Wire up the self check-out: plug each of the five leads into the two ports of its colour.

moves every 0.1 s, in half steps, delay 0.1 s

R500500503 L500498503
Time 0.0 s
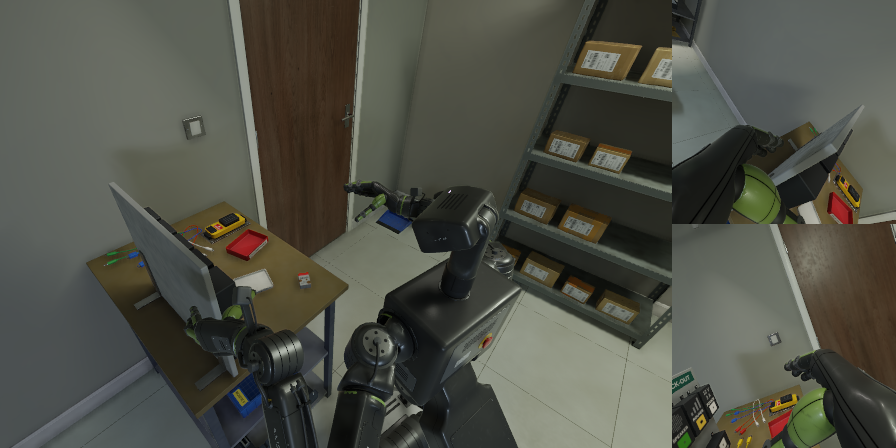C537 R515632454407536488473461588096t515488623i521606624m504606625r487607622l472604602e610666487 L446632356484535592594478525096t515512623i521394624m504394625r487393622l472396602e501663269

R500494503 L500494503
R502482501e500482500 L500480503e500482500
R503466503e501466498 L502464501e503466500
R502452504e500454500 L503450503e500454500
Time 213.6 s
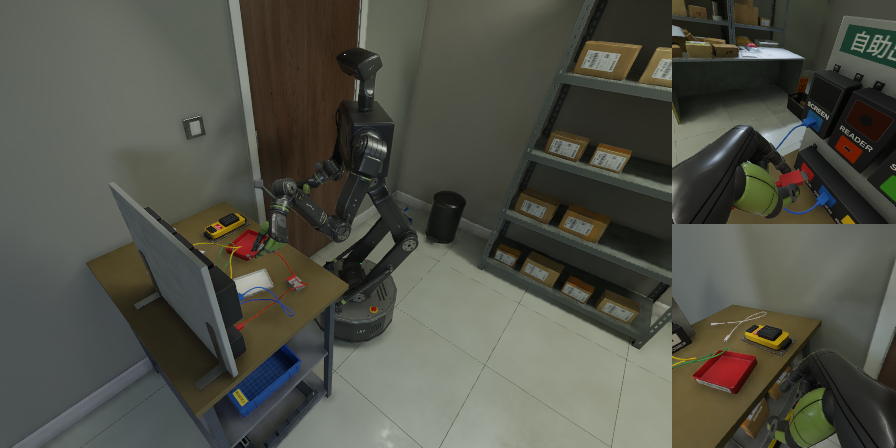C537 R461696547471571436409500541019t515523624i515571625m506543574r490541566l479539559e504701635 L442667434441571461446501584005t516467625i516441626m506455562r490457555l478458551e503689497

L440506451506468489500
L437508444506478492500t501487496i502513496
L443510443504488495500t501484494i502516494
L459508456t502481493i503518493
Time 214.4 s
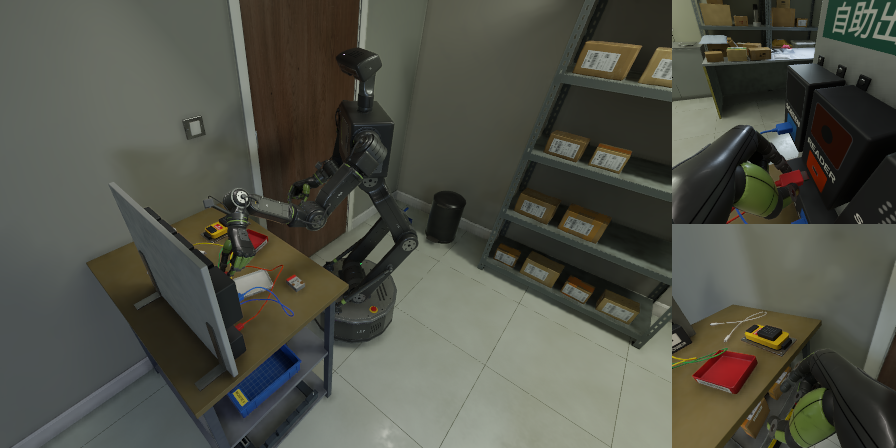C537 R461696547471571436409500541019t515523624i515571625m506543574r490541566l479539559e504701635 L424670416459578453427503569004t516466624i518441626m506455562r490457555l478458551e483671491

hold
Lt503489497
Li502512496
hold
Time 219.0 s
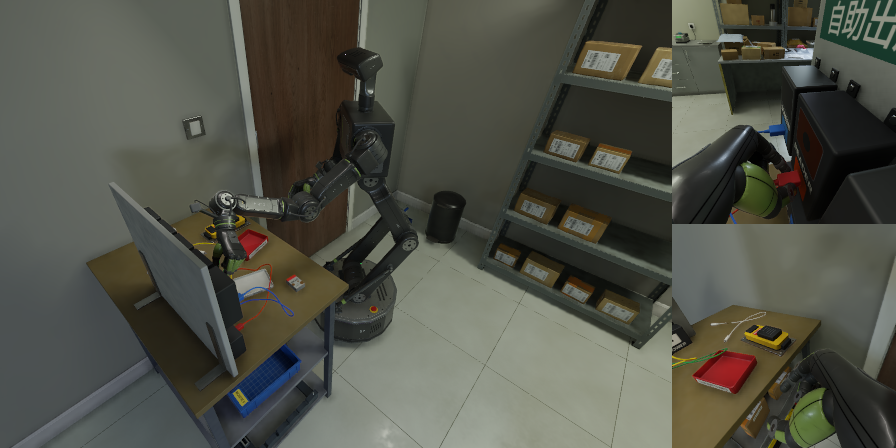C537 R461696548471571436409500541019t515523624i515571625m506543574r490541566l479539559e504701635 L420670411464578449420502560003t514465624i515440626m506455562r490457555l478458551e476661489

hold
L493500496499504502500
L497500497499506502500
L501500498500508500500
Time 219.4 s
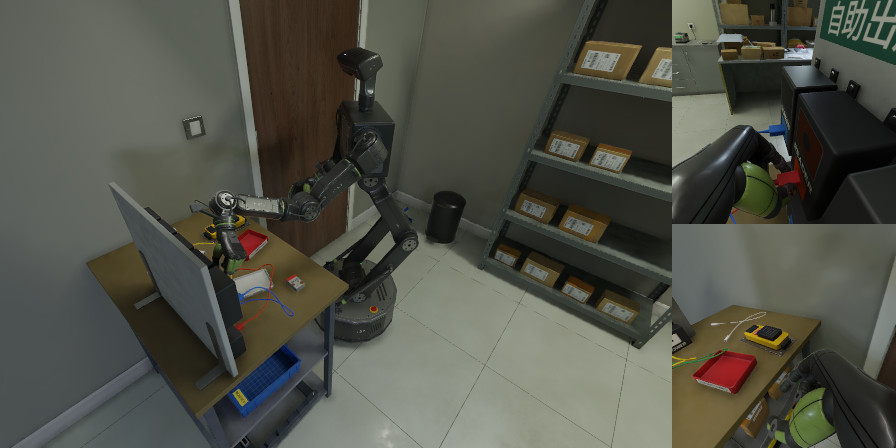C537 R461696548471571436409500541019t515523624i515571625m506543574r490541566l479539559e504701635 L420670411464578449420502560003t514465624i515440626m506455562r490457555l478458551e476661489

L506498499500508500500
L507498501500506500500
hold
hold
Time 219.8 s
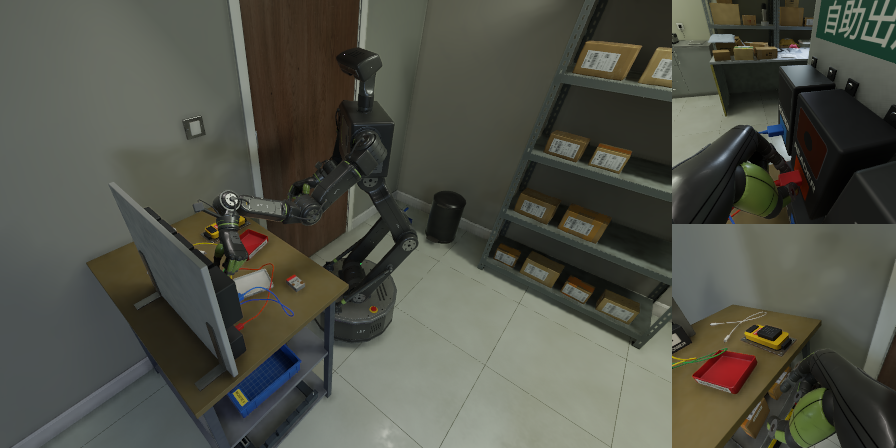C537 R460696548471571436409500541019t515523624i515571625m506543574r490541566l479539559e504701635 L420670411462578451423502564003t516466624i516440626m506455562r490457555l478458551e478665489

Lt505481493i504521491
Lt502493498i501508498
Lt500501500i500499500
Lt500502500i499497500
Lt500504500i499495500
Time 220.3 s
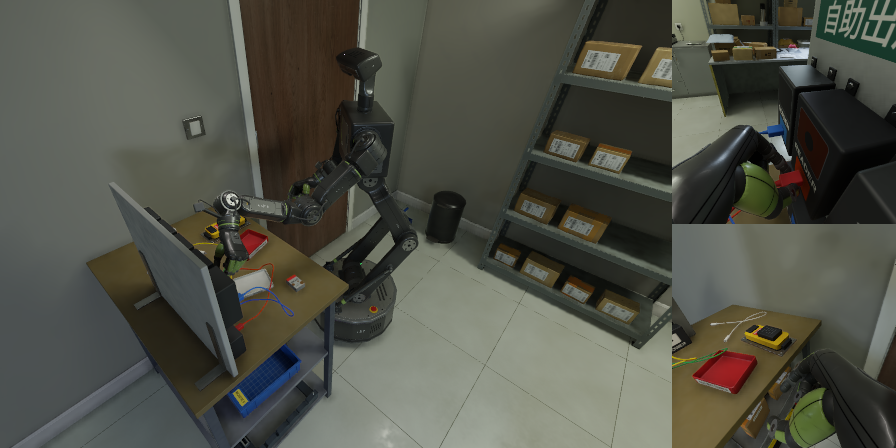C537 R460696548471571436409500541019t515523624i515571625m506543574r490541566l479539559e504701635 L420670411461578451424502564005t517468624i516440626m506455562r490457555l478458551e478665489

Lt499510500i499489499m500500502r500501502l500501501
Lt499511500i499491500m500502507r500502506l501502505
Lt499505500i500495500m500501505r500502504l500501504
Lm500501508r500501506l500501503
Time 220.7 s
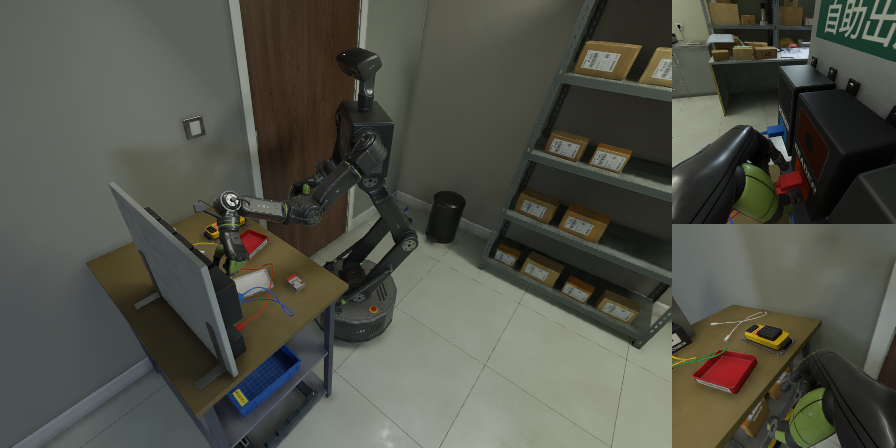C537 R460696547471571436409500541019t515523624i515571625m506543574r490541566l479539559e504701635 L421670411461578451423502564019t516477624i515430625m507455565r490458558l478459552e478665489

Lt500498500m500502504r500501505l501502503
Lm500501504l501502503
Lm500500502
Lr500500502l500500501
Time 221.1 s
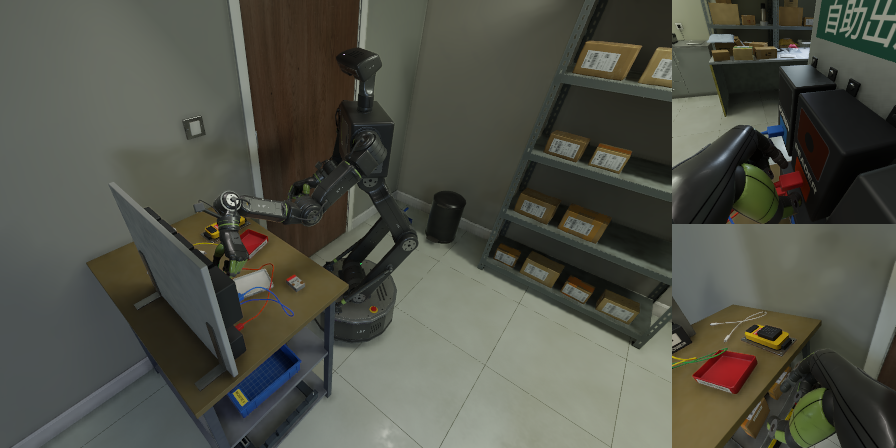C537 R461696548471571436409500541019t515523624i515571625m506543574r490541566l479539559e504701635 L421670411461578451423502564018t515477624i515429626m507458572r490460565l479462557e478665489

Ll500499501
L502494504m500499501r500500501
L506486508l500499501
L511476514
L523466526499500502500e511514499
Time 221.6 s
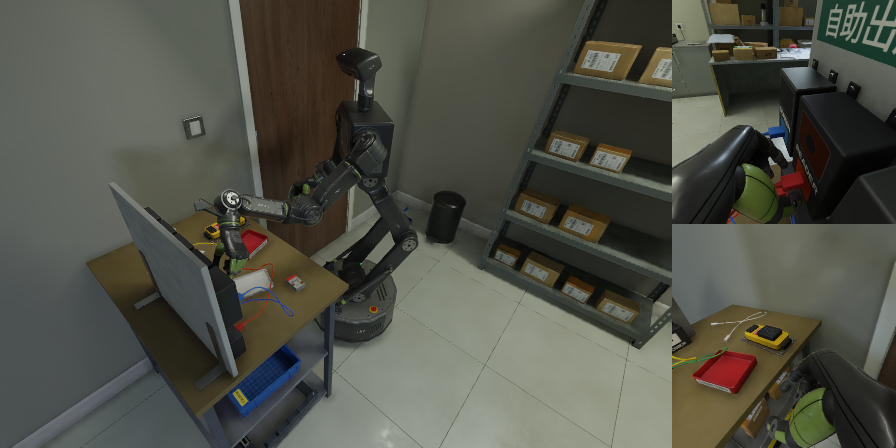C537 R460696547471571436409500541019t515523624i515571625m506543574r490541566l479539559e504701635 L421669412461578451423502564019t515477624i515429626m507457574r490460566l478461559e478665490

L534458538497502503500t500504500i500496500
L545466547495502506500t500516500i500484500
L552482553491502508500t500523500i500478500
L563498562487504513500
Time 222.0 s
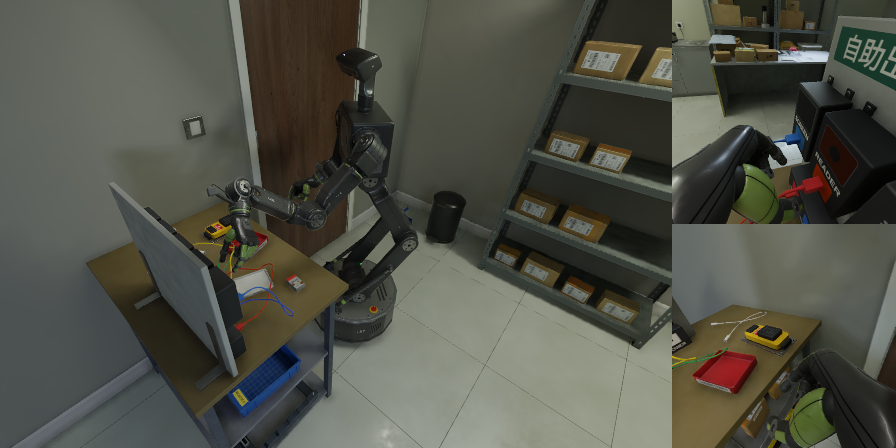C537 R461696548471571436409500541019t515523624i515571625m506543574r490541566l479539559e504701635 L428662420458575449424502565033t515486625i515419626m507456574r490460566l478461559e482670491

L571508568485506516500e562582553
L580518573485506516500e572582567
L583524575486506514500e591574553
L580534570490504510500e599562540
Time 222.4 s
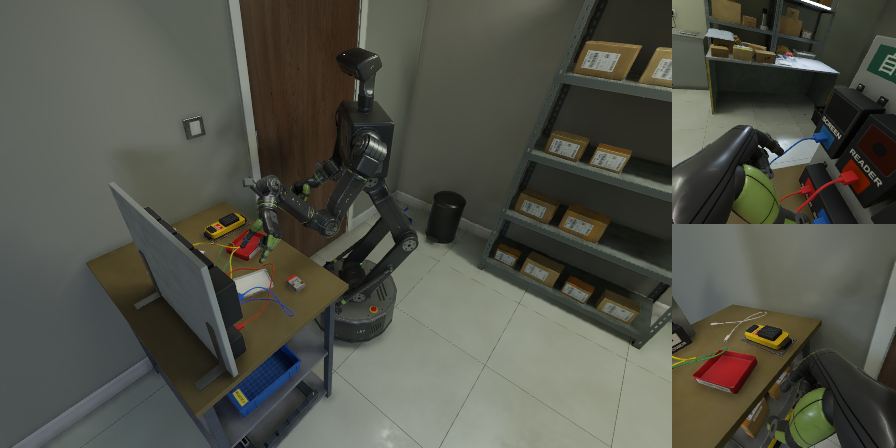C537 R461696548471571436409500541019t515523624i515571625m506543574r490541566l479539559e504701635 L443664434448565444427500569054t515500624i515407626m507456574r490460566l478461559e495687501

L572548567496504505500e597552543
L564564560503502497500e589540549
L558574555509502492500e580530550
L549580548513500487500e569522546
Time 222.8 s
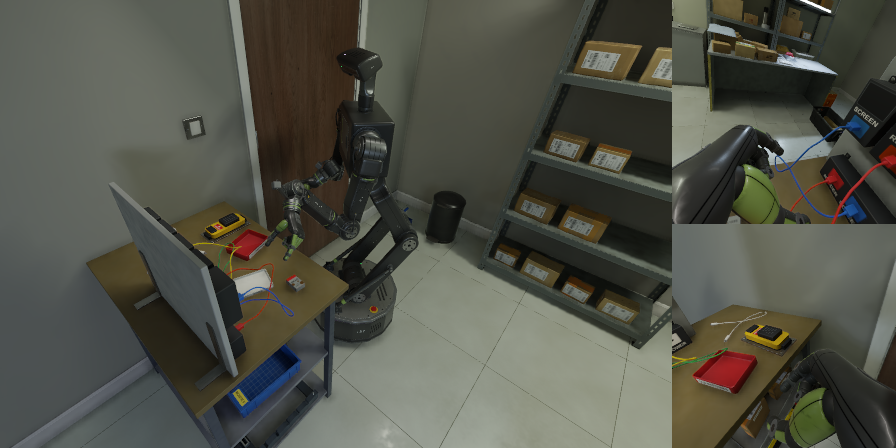C537 R461696547471571436409500541019t515523624i515571625m506543574r490541566l479539559e504701635 L458676448445563445429500571054t515500624i515407626m507456574r490460566l478461559e516698510

L544586541517500483500e561514542
L539590537518500481500e554510539
L538592536518500481500e551506539
L528590528515500484500e546504532
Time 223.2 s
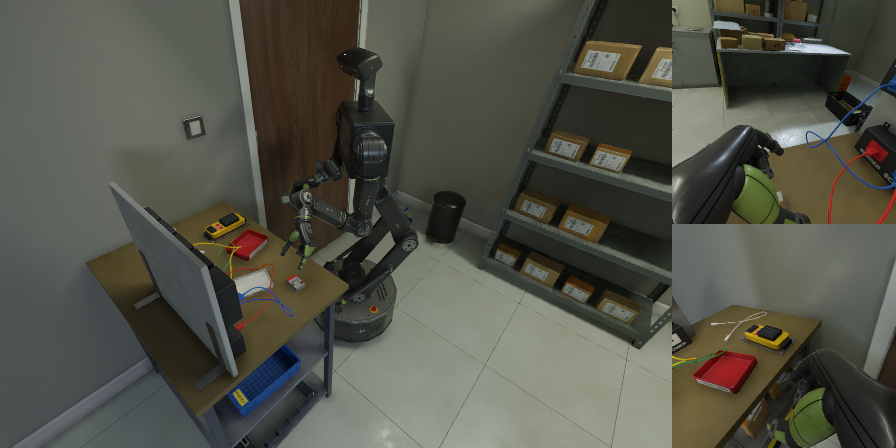C537 R461696548471571436409500541019t515523624i515571625m506543574r490541566l479539559e504700635 L467695456453575453429500571054t515500624i515407626m507456574r490460566l478461559e529702520

L520586519510500490500e540500527
L510566510e529500516
L503542505501500498500e521500496
L500518503e512498489
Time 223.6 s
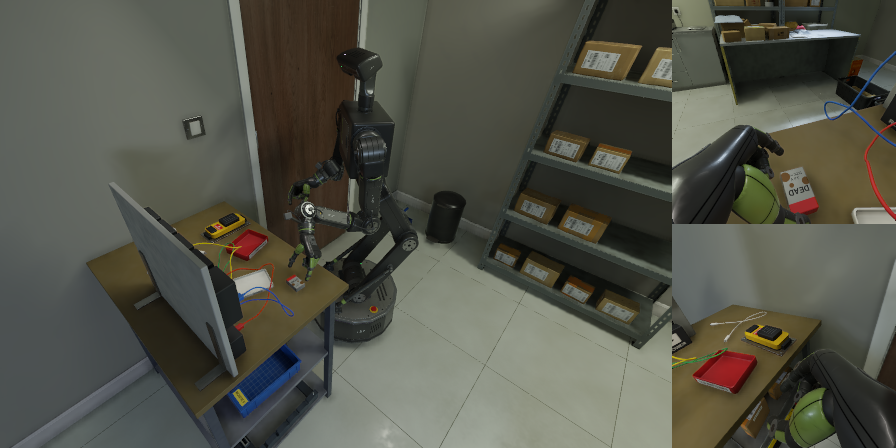C537 R461696548471571436409500541019t515523624i515571625m506543574r490541566l479539559e504701635 L471711460458581458429500571054t515500624i515407626m507456574r490460566l478461559e538702526

hold
hold
hold
L495504496e499500489
L490512490e499500476
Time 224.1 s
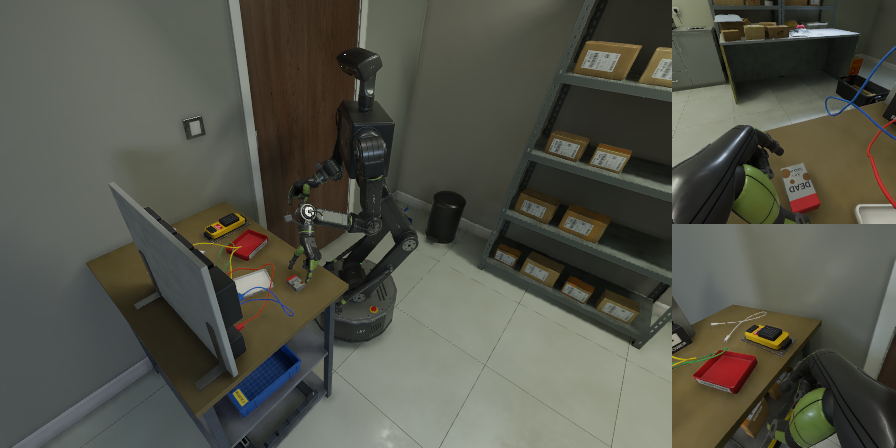C537 R461696548471571436409500541019t515523624i515571625m506543574r490541566l479539559e504701635 L471713460458581458429500571054t515500624i515407626m507456574r490460566l478461559e540702524

L487526487e504498467
L489534488e508496465
L494532495e510496472
L500520500e510496482
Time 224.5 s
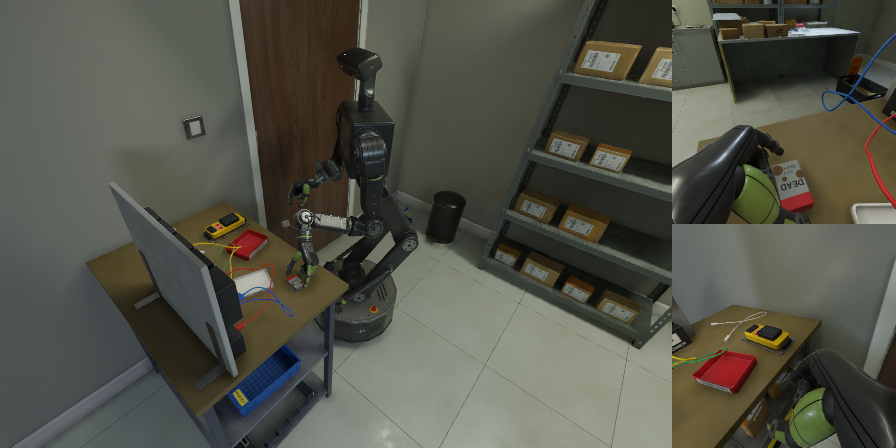C537 R461696548471571436409500541019t515523624i515571625m506543574r490541566l479539559e504701634 L469719457458581458429500571054t515500624i515407626m507456574r490460566l478461559e541701518

L500508503e506498489
hold
hold
Lt500495500i500503500
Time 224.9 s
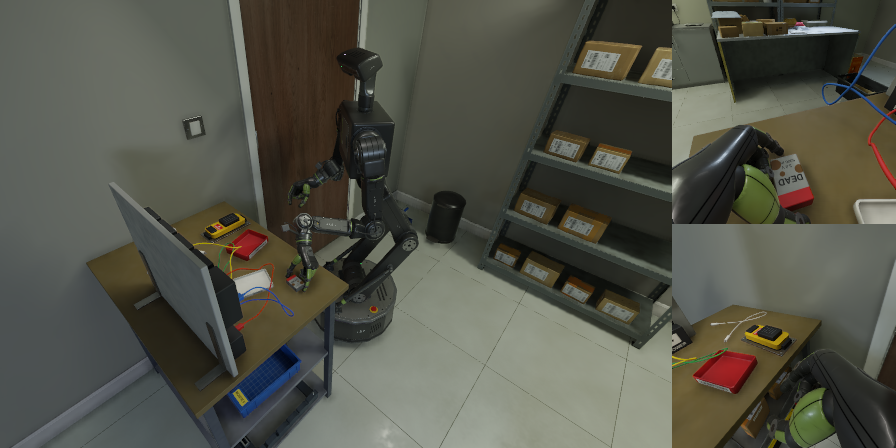C537 R461696548471571436409500541019t515523624i515571625m506543574r490541566l479539559e504701635 L468722457458581458429500571054t515500624i515407626m507456574r490460566l478461559e542701515

Le502498491
Lt500495500i500503500
Lt500495500i500503500
L500500503t500495500
Lt500495500i500503500
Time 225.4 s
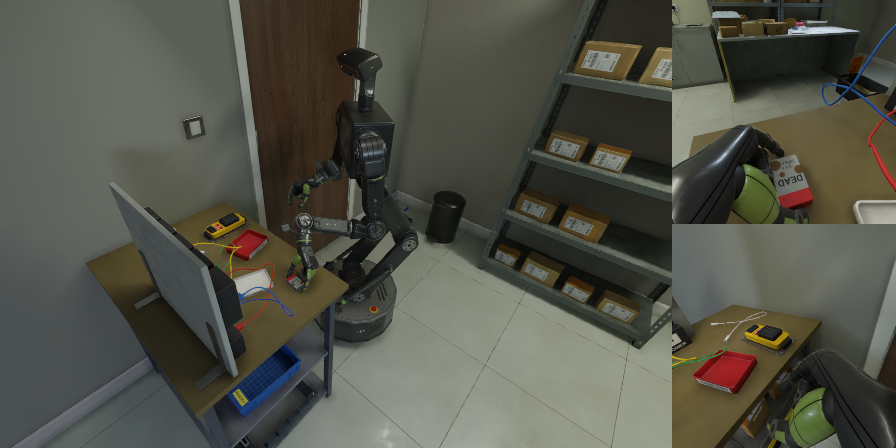C537 R461696547471571436409500541019t515523624i515571625m506543574r490541566l479539559e504701634 L468722457458581458429500571046t515495624i515410626m507456574r490460566l478461559e542701514

Lt500496500i500503500
Lt500496500i500503500
Lt500496500i500503500
Lt500501500i500503500
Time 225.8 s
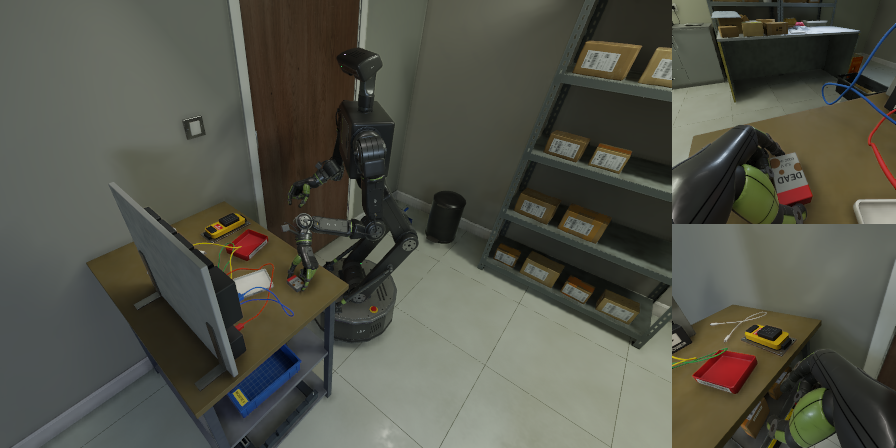C537 R461696548471571436409500541019t515523624i515571625m506543574r490541566l479539559e504701635 L468722457458581458429500571039t515489624i515414626m507456574r490460566l478461559e542701514

Lt500498500i500502500
Lt500493500i500506500m500500498r500500498l501500499
Lt500488499i501510499m500500497r500500497l501500497
Lm500500497
Lt500488499i501511499m500500497r500500497l501500497e502498491
Li500512500m500500497r500500497
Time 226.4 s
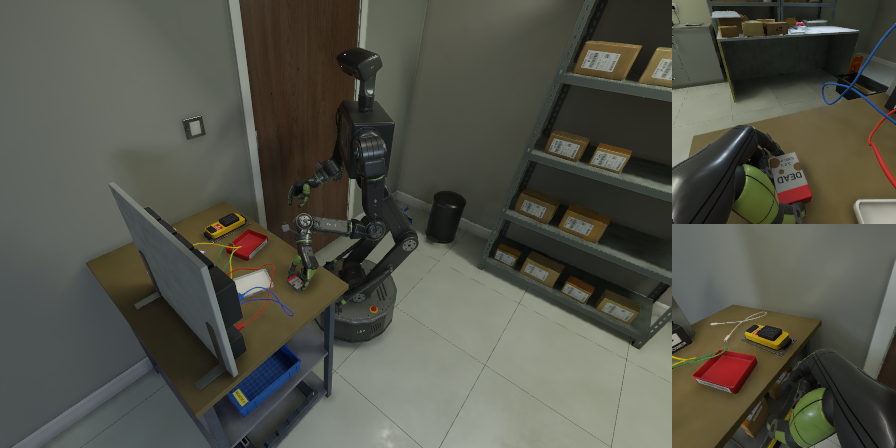C537 R461696548471571436409500541019t515523624i515571625m506543574r490541566l479539559e504701634 L468722457458581459429500571037t515488624i515415625m507456571r490460563l479461556e542701514

Lm500500497r500500497l500500498e504496483
Lm500500497r500500497l500500498
hold
Lt501488499m500500497r500499497l500499498
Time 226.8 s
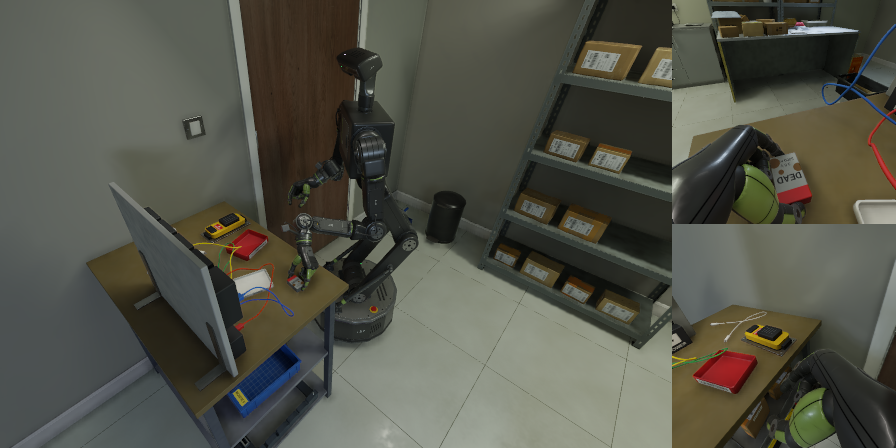C537 R461696547471571436409500541019t515523624i515571625m506543574r490541566l479539559e504701635 L468722457458581458429500571037t515488624i515416626m507456567r490460560l479461554e543700512

hold
Lm500500497
Lm500499498r499499499l500499499
hold
hold
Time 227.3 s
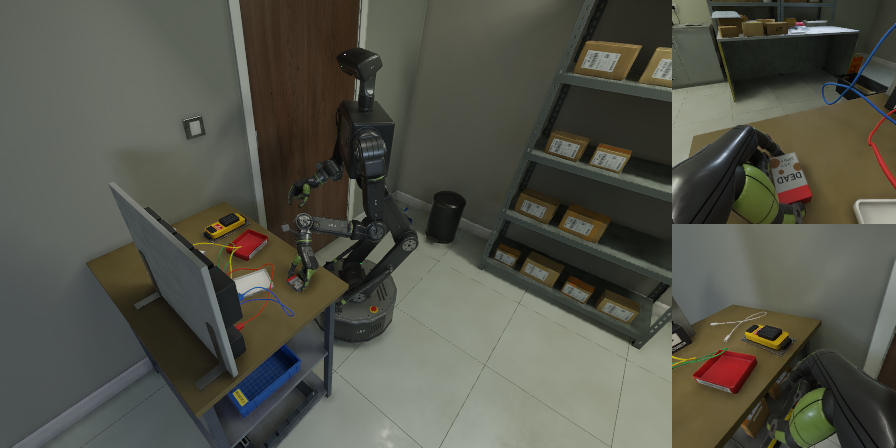C537 R461696548471571436409500541019t515523624i515571625m506543574r490541566l479539559e504701635 L468722457458581459429500571037t515488624i515416626m507456564r490459557l479459552e543700512

L502490501500502500500r500499499l500499499
L503482503500506500500
L510482503500516500500
L517490504500528500500
L520494504499534502500
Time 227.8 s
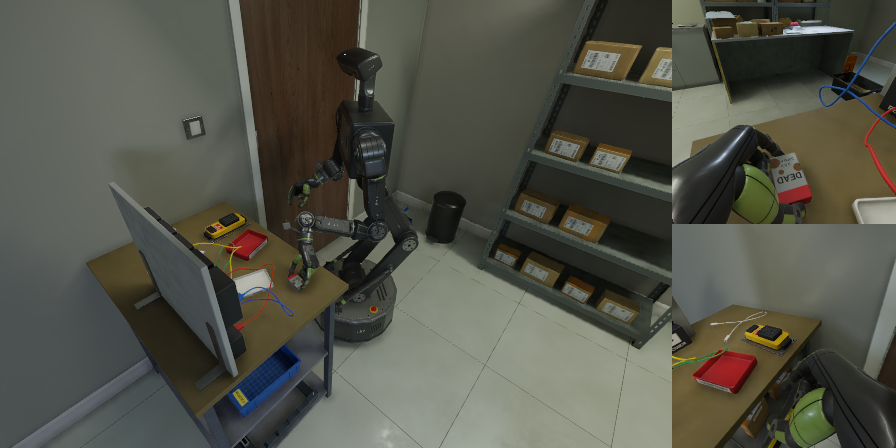C537 R461696547471571436409500541019t515523624i515571625m506543574r490541566l479539559e504701635 L469720458456581461434500575038t515488624i514416626m507455563r490458556l478458551e546700511

L522496505499536502500e577472472
L521496506500536500500e576466467
L519496505500538500500
L517498504500536500500
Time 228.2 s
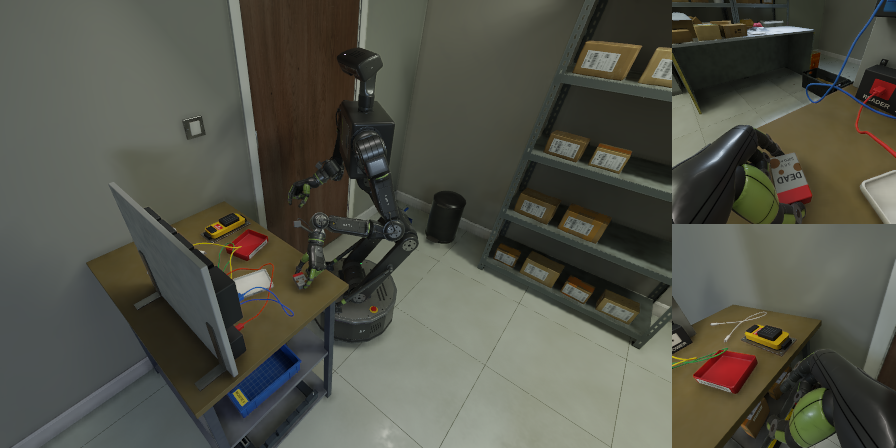C537 R461696547471571436409500541019t515523624i515571625m506543574r490541566l479539559e504701635 L473720459448581474455500589037t515488624i514416626m507455563r490458556l478458551e562694505

L516502505500532500500
L510508503500520500500
L505514504500510500500
L500510503
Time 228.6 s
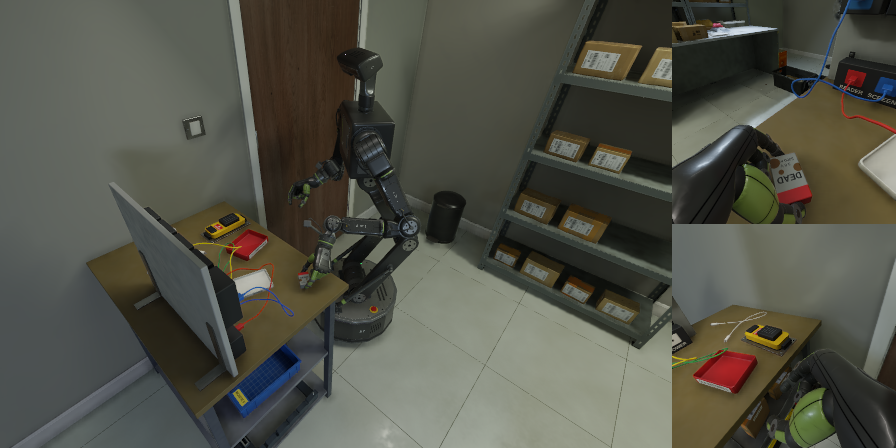C537 R461696548471571436409500541019t515523624i515571625m506543574r490541566l479539559e504700635 L476721460443581486476500597037t515488624i514416626m507455563r490458556l478458551e574687501

hold
hold
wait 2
L498498499
hold
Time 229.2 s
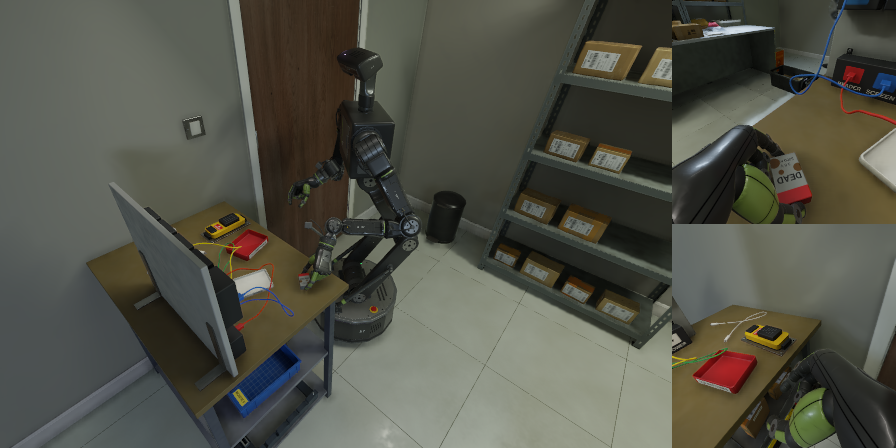C537 R461696548471571436409500541019t515523624i515571625m506543574r490541566l479539559e504701635 L477722460443581487477500597037t515488624i514416626m507455563r490458556l478458551e574686501

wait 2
L499500502t500494500i501506500
Lt500501500i500501500
L499498502t500502500i500498500
Lt500504500i500496500
Lt500511500i500490500m500501503r500501502l500501501
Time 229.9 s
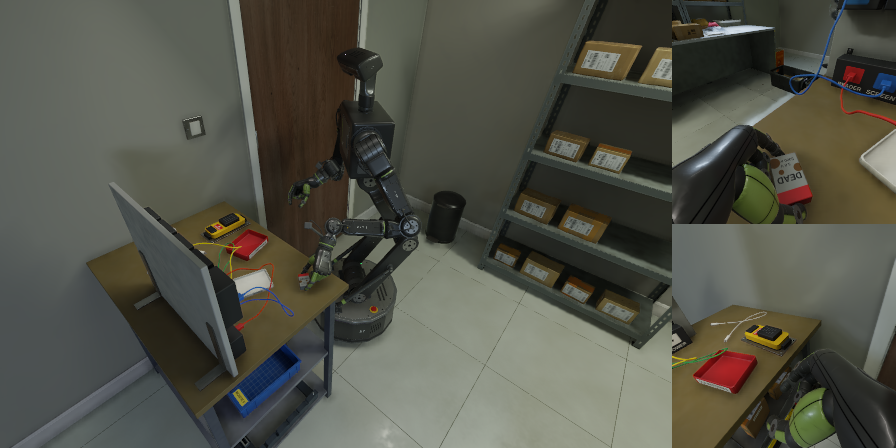C537 R461696548471571436409500541019t515523624i515571625m506543574r490541566l479539559e504701635 L476722460443581487477500597041t515490625i515414626m507455563r490458556l478458551e574686501

Lt500511500m500500506r500503503l501503503
Lt500507500i500496500m500500506r500501506l500501504
Lm500500506r500501504l500501503
Lm500501505r500500503l500499504
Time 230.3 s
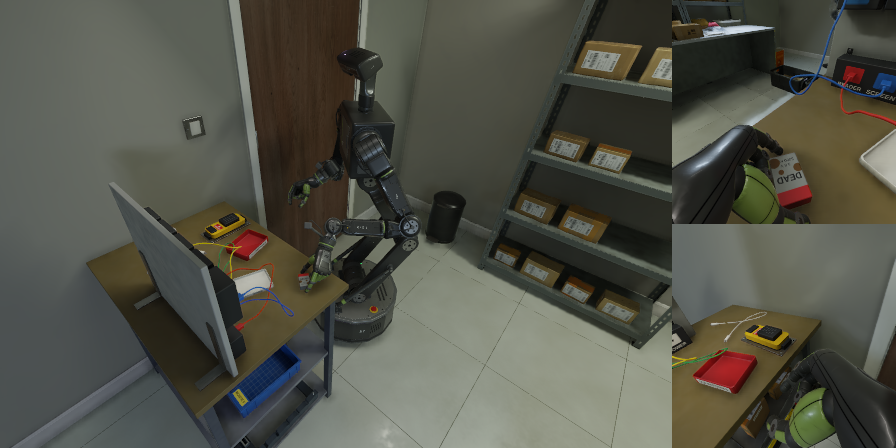C537 R461696548471571436409500541019t515523624i515571625m506543574r490541566l479539559e504701635 L476722460443581487477500597055t515500625i515405626m507456569r490460561l478460554e574686501

Lr500500502l501501504
Lm500500502r500500502l501501504
Lr500500502
Lr500500502
Lr500500502
